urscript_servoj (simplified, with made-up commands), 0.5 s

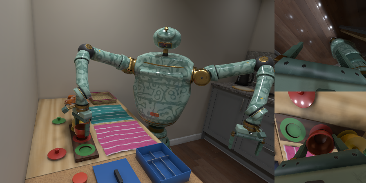R joints -57 140 32 96 124 -56 75, 503 -312 66, 1 -1 -100, -35 -94 0, 77. L joints 11 116 -44 121 107 -49 31, 286 497 76, 0 0 -100, 0 -100 0, 110. Torso joints 300. Base. Camera 1156 176 537, -92 -29 -28, -33 94 10
right: servoj([-0.9960, 2.4485, 0.5569, 1.6768, 2.1560, -0.9820, 1.3076])
right: rq_move(77)
left: servoj([0.1910, 2.0172, -0.7729, 2.1203, 1.8762, -0.8616, 0.5487])
left: rq_move(0)
set_torso([0.300])
set_base([0.000, 0.000, 0.0000])

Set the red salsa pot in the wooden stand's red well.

right: servoj([-1.0088, 2.4465, 0.5537, 1.6730, 2.1445, -0.9690, 1.3036])
right: rq_move(87)
set_base([0.000, 0.000, 0.0001])
